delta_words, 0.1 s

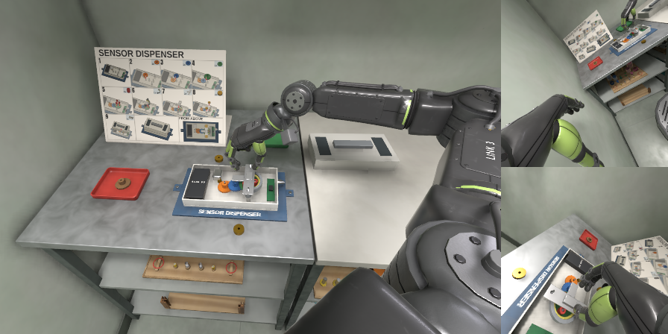R -12 446 452, -4 100 0, -99 -4 10, 30, tips 14 24 124, 23 70 125, 7 69 125, -10 40 66, -22 39 59. L -480 268 -124, 0 100 0, 7 0 -100, 96, tips 15 12 123, 21 -106 124, 4 -106 125, -13 -107 122, -28 -104 102. Base. Head -36 45. Camera 1344, 0 71 71, 100 0 0

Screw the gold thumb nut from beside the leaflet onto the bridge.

R left 26 up 3 away 33 cw 4 tipright 1 open 1t500500500i500500500m500501500r500501499l500500500 L away 1 tipaway 0 B500500500 E501500
